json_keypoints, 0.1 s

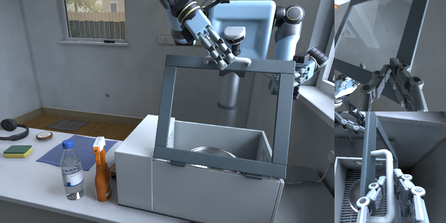R 693 -62 482, 15 67 -72, 98 -2 19, 11. L 644 89 430, 79 -58 -20, 59 81 0, 0. Camera 1276 -87 558, -91 -21 -36, -23 97 2
{"right": {"points": [674.2, -143.2, 568.7, 677.7, -62.0, 479.2, 707.7, -62.6, 485.0]}, "left": {"points": [549.7, 158.6, 453.8, 650.3, 96.8, 430.1, 638.4, 80.7, 430.2]}}

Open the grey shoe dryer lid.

{"right": {"points": [674.1, -142.7, 569.2, 667.2, -61.3, 477.6, 717.1, -62.0, 487.4]}, "left": {"points": [549.6, 158.6, 453.8, 650.2, 96.8, 430.1, 638.3, 80.7, 430.2]}}
